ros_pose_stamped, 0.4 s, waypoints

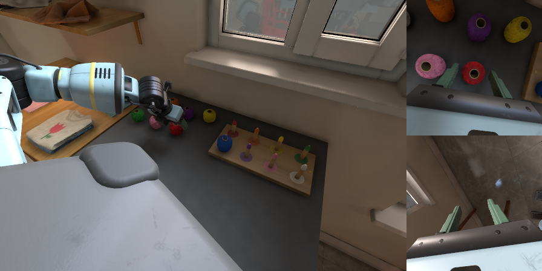R 312 -376 655, 48 0 -87, -87 1 -48, 60. L 472 504 797, 40 13 -90, 34 -94 1, 70. Base. Head 46 46. Camera 186 58 1263, 49 50 -72, 72 -70 0
right_pose: {position: {x: 0.3119, y: -0.3763, z: 0.6549}, orientation: {x: -0.681, y: 0.688, z: -0.174, w: 0.179}}
right_gripper: {position: 0.0604}
left_pose: {position: {x: 0.4720, y: 0.5037, z: 0.7967}, orientation: {x: -0.961, y: -0.170, z: -0.216, w: 0.031}}
left_gripper: {position: 0.0700}
base: {forward: 0.0000, left: 0.0000, turn_left: 0.000}
head: {pan: 0.799, tilt: 0.799}

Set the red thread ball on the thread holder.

left_pose: {position: {x: 0.4719, y: 0.5041, z: 0.7800}, orientation: {x: -0.961, y: -0.170, z: -0.217, w: 0.031}}
left_gripper: {position: 0.0660}
base: {forward: 0.0000, left: 0.0001, turn_left: 0.000}
